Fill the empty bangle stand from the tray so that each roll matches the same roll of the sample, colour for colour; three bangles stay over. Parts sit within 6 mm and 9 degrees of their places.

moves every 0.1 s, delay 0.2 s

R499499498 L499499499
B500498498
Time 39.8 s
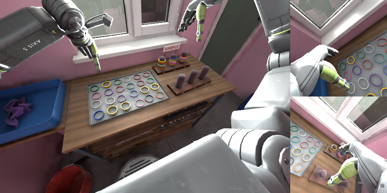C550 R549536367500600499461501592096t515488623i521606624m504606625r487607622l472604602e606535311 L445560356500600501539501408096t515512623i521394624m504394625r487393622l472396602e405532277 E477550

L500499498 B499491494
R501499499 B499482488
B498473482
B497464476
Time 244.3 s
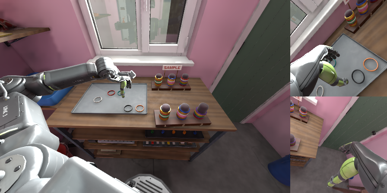C543 R632539292499600499538501592096t515488623i521606624m504606625r487607622l472604602e633537211 L467593365500600499476500403074t515498624i521409625m504408625r488408622l473410609e391552305 E523543

L447517511500497500500
L447518511500497500500
L448520511500497500500
L449522511500497500500
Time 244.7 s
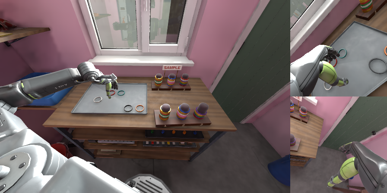C543 R632539292499600499538501592096t515488623i521606624m504606625r487607622l472604602e633537211 L447599369500600500480500402074t515498624i521409625m504408625r488408622l473410609e385553295 E523543

L452523511501497500500
L457523510501498500500
L466520507
L478514504
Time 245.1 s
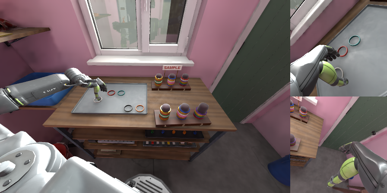C543 R632538292500600499538501592096t515488623i521606624m504606625r487607622l472604602e633537211 L423610375500600500485500401074t515498624i521409625m504408625r488408622l473410609e380552285 E523543

L489507502500499501500
hold
hold
hold
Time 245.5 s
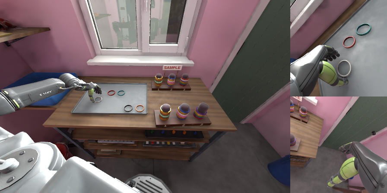C543 R632538292500600499538501592096t515488623i521606624m504606625r487607622l472604602e633537211 L415616376500600500486500401074t515498624i521409625m504408625r488408622l473410609e380552285 E523543

hold
hold
L502499500
hold
hold
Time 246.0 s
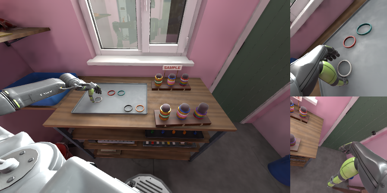C543 R632538292500600499538501592096t515488623i521606624m504606625r487607622l472604602e633537211 L415616377500600500486500401074t515498624i521409625m504408625r488408622l473410609e380552285 E523543

L501499499
hold
L500500499t500495500i500505500m500505500r500504500l500504500
L499506499l500504500
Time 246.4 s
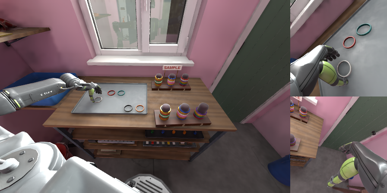C543 R632538292500600499538501592096t515488623i521606624m504606625r487607622l472604602e633537211 L416616377500600500486500401074t515498624i521409625m504408625r488408622l473410609e380552285 E523543

L499513499t500495500i500505500m500505500l499503500
L500514499t500495500i500505500m500505500r500504500l499499499
L500510499t500496500i500505500m500505500r500504500l499497498
L500505499t500496500i500505500m500505500r500504500l499497498
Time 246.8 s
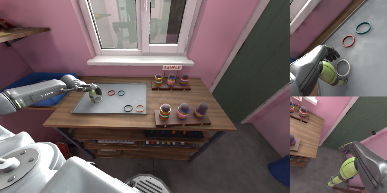C543 R632538292500600499538501592096t515488623i521606624m504606625r487607622l472604602e633537211 L415619376500600500486500401064t515493624i521414625m504413625r488412622l473417611e381553286 E523543

Lt500496500i500505500m500505500r500505500l499492498
Lt500496500i500505500m500505500r500505500
Lt500501500i500501500m500505500r500505500
L500500499t500499500m501500500r500506500
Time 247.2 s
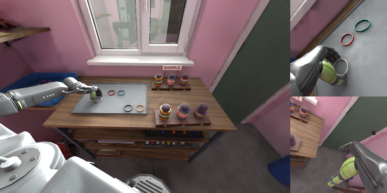C543 R632539292500600499538501592096t515488623i521606624m504606625r487607622l472604602e633537212 L415621377500600500486500401055t515489624i521418625m504419625r488418622l473414610e381553286 E523543

L501498499t500494500i500502500
L504489498t500489499i500505500m500501500
L510478496t500487499i500506500m500503500
L523469492t501489499i499507499
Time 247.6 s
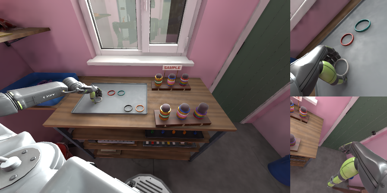C543 R632538292500600499538501592096t515488623i521606624m504606625r487607622l472604602e633537211 L415621376500600500486500401054t515488625i521419625m504419625r488424622l472410609e381553286 E523543

L536467488i499509499m500506499r500501499
L545469486500501500500
L549474485t501489499i500508499
L551478485499502500500m500504499
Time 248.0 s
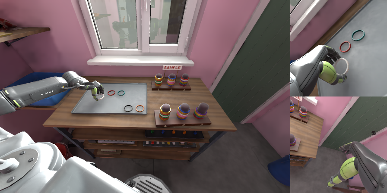C543 R632538292500600499538501592096t515488623i521606624m504606625r487607622l472604602e633537212 L425610373500600500486500401052t515487624i521419625m504419626r488425622l472410609e380552285 E523543

L552481485499503500500
L552484485500503500500
Re500501500 L553486485500503500500e518498529
L554487485500504500500e522496532
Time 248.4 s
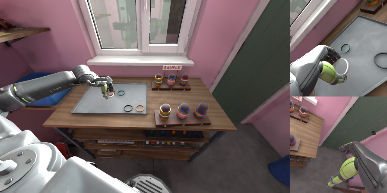C543 R632538292500600499538501592096t515488623i521606624m504606625r487607622l472604602e633537211 L449599366500600500483500402052t516487624i521419625m504420625r488425621l472410609e385554296 E523543

L554487485500504500500e526496534
L554490485499504500500e530497535
L553490486499504500500e535495535
L554491485500505500500e539495534
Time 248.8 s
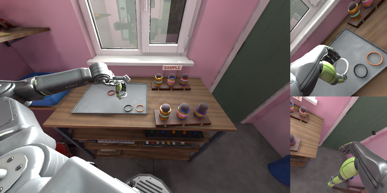C543 R632538292500600499538501592096t515488623i521606624m504606625r487607622l472604602e633537212 L469595361500600500478500402052t516487624i521419625m504420625r488425621l472410609e393552307 E523543

L554492486500505499500e541496531
L555492486500504499500e547495530
L554493487500504500500e550495527
L554494487500505500500e550493522
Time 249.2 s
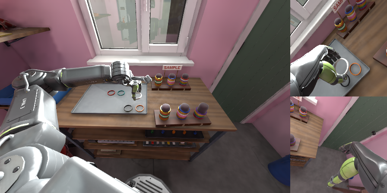C543 R632538292500600499538501592096t515488623i521606624m504606625r487607622l472604602e633537211 L496591354500600500471500404052t516487624i521419625m504420625r488425621l472410609e415550324 E523543

L554496487500504500500
L553495487500504500500t499488499
L554494488501504499500
L554497489501504499500
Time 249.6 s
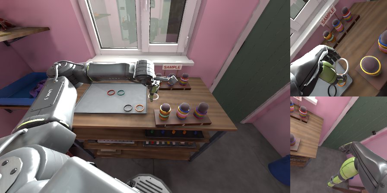C543 R632538292499600499539501592096t515488623i521606624m504606625r487607622l472604602e632537212 L519588349499600500465499406052t516487624i521419625m504420625r488425621l472410609e437546333 E523543

L554498490500504499500
L554499490500503499500
L554499490500503499500
L555499490501503499500
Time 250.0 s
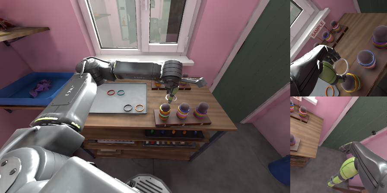C543 R632538292499600499538501592096t515488623i521606624m504606625r487607622l472604602e632537212 L543587345500600499460499408052t514487624i521420625m504420625r488425621l472410609e460545334 E523543

L554500492501503499500
L553501493t502488499
L550501494
L538501495
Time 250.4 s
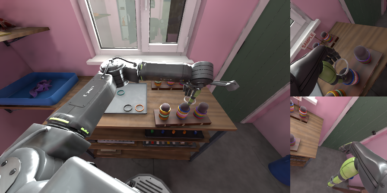C543 R632538292499600499538501592096t515488623i521606624m504606625r487607622l472604602e632537212 L567587341500600499456499410052t514487624i521420625m504420625r488425621l472410609e482544329 E523543

L525501497
L510500499
hold
hold
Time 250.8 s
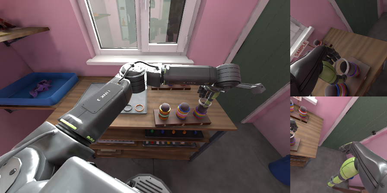C543 R632538292499600499538501592096t515488623i521606624m504606625r487607622l472604602e632537212 L582588339500600500456499410052t515487625i521420625m504420625r488425621l472410609e494545323 E523543

hold
hold
hold
hold
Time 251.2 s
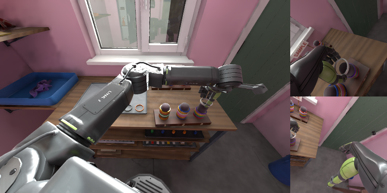C543 R632538292499600499538501592096t515488623i521606624m504606625r487607622l472604602e632537212 L582588340500600500456500410052t515487625i521420625m504420625r488425621l472410609e494545323 E523543

L497499500
hold
hold
hold
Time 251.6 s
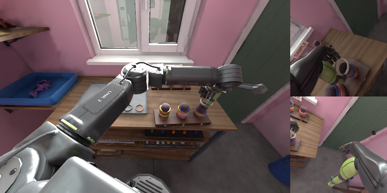C543 R632538292499600499538501592096t515488623i521606624m504606625r487607622l472604602e632537212 L582588340500600500456500410052t515487625i521420625m504420625r488425621l472410609e493545323 E523543

L499506499
L498514499
L498524499
L498529500
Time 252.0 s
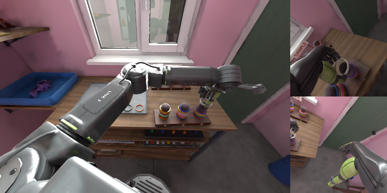C543 R632538292499600499538501592096t515488623i521606624m504606625r487607622l472604602e632537212 L582590340500600500456500410052t515487625i521420625m504420625r488425621l472410609e493546324 E523543

L499525499
L499515499
L499506499
hold
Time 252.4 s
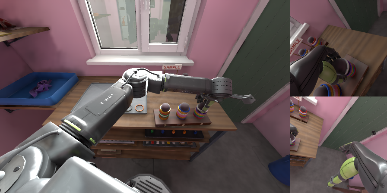C543 R632538292499600499538501592096t515488623i521606624m504606625r487607622l472604602e632537212 L582601339500600500456500410052t515487625i521420625m504420625r488425621l472410609e493551324 E523543

hold
Lt500494500i500503500m500502500
Lt499500500i500501500m500501500
L498498499t500502500i500498500m500498500r500498500l500498499
L498496499t500504500i500496500m500496500r500495500l500496498
